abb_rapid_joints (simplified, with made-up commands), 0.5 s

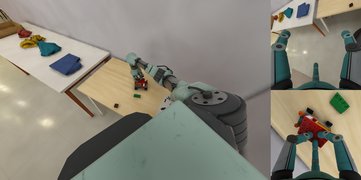R joints 48 31 -41 59 83 -124 2, 538 -392 110, -14 -19 -97, 58 78 -24, 17, tips 0 -18 147, 15 5 145, -14 5 145. L joints -30 68 74 122 -109 105 -142, 344 466 496, 66 -35 -66, -56 -82 -12, 142, tips 0 82 147, 71 -41 147, -71 -41 147. Torso joints 472. Base. Head -35 55. Camera 78 -35 758, 47 -33 -81, -57 -82 0
T_ROB_R: MoveAbsJ [48.1,31.3,-41.2,59.4,83.0,-124.2,1.5], v10, fine, tool0;
T_ROB_R: g_MoveTo 16.9;
T_ROB_R: Set_thumb [0.0,-18.4,146.6];
T_ROB_R: Set_index [15.3,5.2,144.8];
T_ROB_R: Set_middle [-13.8,5.2,144.8];
T_ROB_L: MoveAbsJ [-30.3,67.8,73.6,122.1,-109.1,105.0,-141.6], v10, fine, tool0;
T_ROB_L: g_MoveTo 142.1;
T_ROB_L: Set_thumb [0.0,82.0,146.6];
T_ROB_L: Set_index [71.1,-41.1,146.5];
T_ROB_L: Set_middle [-71.1,-41.1,146.5];
Set_torso [472.1];
Set_base [0.0,0.0,0.0];
Set_head [-34.9,54.8];

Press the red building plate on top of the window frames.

T_ROB_R: MoveAbsJ [46.9,32.6,-39.3,63.7,86.0,-129.6,5.7], v40, fine, tool0;
T_ROB_R: g_MoveTo 36.4;
T_ROB_R: Set_thumb [0.0,-19.0,146.6];
T_ROB_R: Set_index [19.3,21.3,151.2];
T_ROB_R: Set_middle [-21.0,21.8,150.3];
T_ROB_L: MoveAbsJ [-30.4,67.7,73.9,121.7,-109.0,105.4,-142.2], v10, fine, tool0;
Set_torso [471.2];
Set_base [0.1,-0.1,0.0];
